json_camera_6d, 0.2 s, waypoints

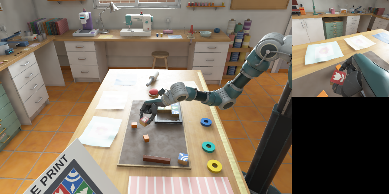R -4 111 965, -39 91 14, -68 -39 63, 22, tips 15 21 124, 15 71 125, 6 45 63, -10 41 57, -22 42 51. Base. Camera 702, -2 -84 -54
{"arm": {"position": [-0.004, 0.111, 0.965], "rotation": [-0.625, -0.148, -0.766, -0.675, -0.390, 0.626], "gripper": 0.022, "thumb": [0.015, 0.021, 0.124], "index": [0.015, 0.071, 0.125], "middle": [0.006, 0.045, 0.063], "ring": [-0.010, 0.041, 0.057], "little": [-0.022, 0.042, 0.051]}, "base": [0.000, 0.000, 0.000]}

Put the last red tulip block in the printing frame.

{"arm": {"position": [0.020, 0.095, 0.988], "rotation": [-0.521, -0.098, -0.848, -0.790, -0.320, 0.522], "gripper": 0.007, "thumb": [0.016, 0.036, 0.121], "index": [0.017, 0.057, 0.122], "middle": [0.006, 0.045, 0.063], "ring": [-0.010, 0.042, 0.056], "little": [-0.021, 0.041, 0.052]}, "base": [0.000, 0.000, 0.000]}
